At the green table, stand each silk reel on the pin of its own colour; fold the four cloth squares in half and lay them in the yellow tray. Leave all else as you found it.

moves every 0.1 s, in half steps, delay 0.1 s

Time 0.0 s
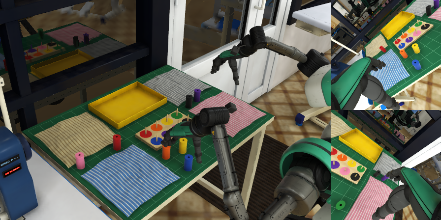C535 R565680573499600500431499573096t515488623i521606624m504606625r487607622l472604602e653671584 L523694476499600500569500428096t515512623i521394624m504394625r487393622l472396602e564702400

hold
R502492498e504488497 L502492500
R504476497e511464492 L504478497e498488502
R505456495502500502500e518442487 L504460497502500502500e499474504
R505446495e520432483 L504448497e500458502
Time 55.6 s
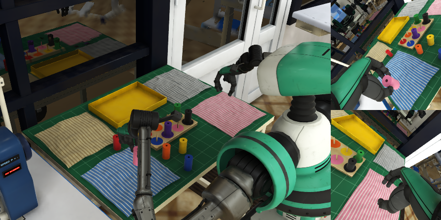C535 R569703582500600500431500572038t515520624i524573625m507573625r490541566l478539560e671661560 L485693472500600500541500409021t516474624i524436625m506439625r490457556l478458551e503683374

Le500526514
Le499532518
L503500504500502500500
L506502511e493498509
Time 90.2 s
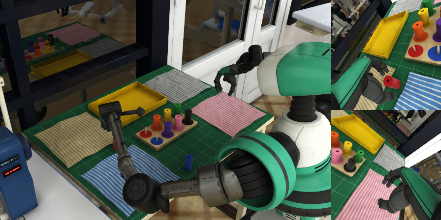C535 R569703583500600500431500572038t515520624i524573625m507573625r490541566l478539560e671660560 L461728529500600499516499401051t515486625i524420625m506420626r490460566l478460559e494696430

hold
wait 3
Lt500496500i500503500m500503500
Lt500494500i500505500m500506500
Li500505500
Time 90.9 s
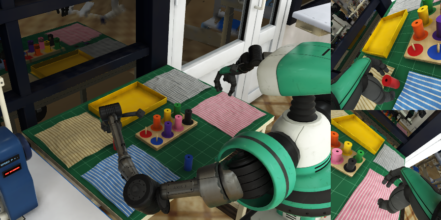C535 R569703583500600500431500572038t515520624i524573625m507573625r490541566l478539560e671660560 L461729529500600499516499401050t515486625i524420625m506421626r490460566l478460559e494696430

Lt500495500i500505500m500506500
Lt500496500i500505500m500506500
Lt500496500i500505500m500506500
Lt500496500i500505500m500506500
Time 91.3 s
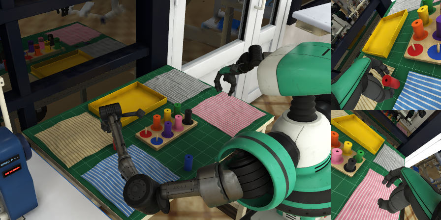C535 R569703583500600500431500572038t515520624i524573625m507573625r490541566l478539560e671660560 L461729529500600499516499401036t515479625i524427625m506429626r490460566l478460559e494696430

Lt499495500i500505500m500506500
Lt499495500i500505500m500506500
Lt500495500i500505500m500506500
Lt500499500i500505500m500503500
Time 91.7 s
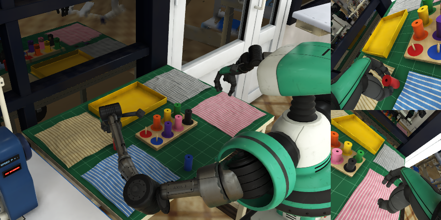C535 R569703583500600500431500572038t515520624i524573625m507573625r490541566l478539560e671660560 L461728529500600499516499401023t515474625i524434625m506437626r490460566l478460559e494696430

Lt500496499i500501500m500502499
Lt501490498i499502499m500503498r500500498l501500499
Lt501486496i499504498m500505497r500500497l501500497
Lr500500497
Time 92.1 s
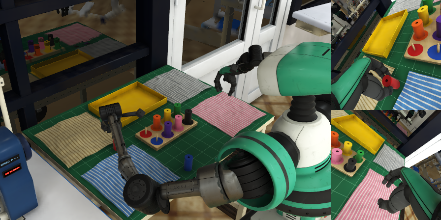C535 R569703583500600500431500572038t515520624i524573625m507573625r490541566l478539560e671660560 L461728529500600499516499401021t515473625i524434626m506438626r490460565l479460559e494696430

Lt501488497i499507499m500507498r500500497l500500498
Lr500500497l500500498
Li499507498l500500498
Lm500507497r500500497l501499498
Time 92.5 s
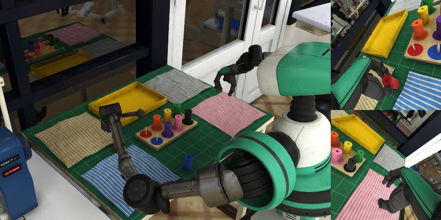C535 R569703583500600500431500572038t515520624i524573625m507573625r490541566l478539560e671660560 L461728529500600499516499401020t515472624i524435626m506438626r490460561l479460555e494696430

hold
L500492500t501487497r500499497l500499498
L500482500
L500468500
